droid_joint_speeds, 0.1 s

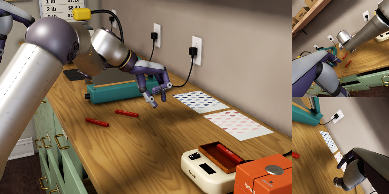R joints -2 39 85 -85 55 78, 671 -398 101, -3 -38 -92, 83 -53 18, 9, tips 16 29 137, 24 73 138, 6 36 99, -11 30 88. L joints -52 26 83 -31 54 32, 455 -89 275, 0 0 -100, -88 48 0, 106, tips 17 12 136, 28 -115 137, 5 -116 138, -18 -116 134. Camera -282 -661 492, 89 29 -36, 30 -95 -1

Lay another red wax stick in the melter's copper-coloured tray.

[-0.17, 0.13, -0.15, 0.14, -0.36, 0.01, 0.92, 0.000, 0.000, 0.000, 0.000, 0.000, 0.000, 0.000, 0.000, 0.000, 0.000, 0.000, 0.000, -0.01, 0.00, 0.00, -0.01, 0.00, 0.01, 0.00, 0.000, 0.000, 0.000, 0.000, 0.000, 0.000, 0.000, 0.000, 0.000, 0.000, 0.000, 0.000]
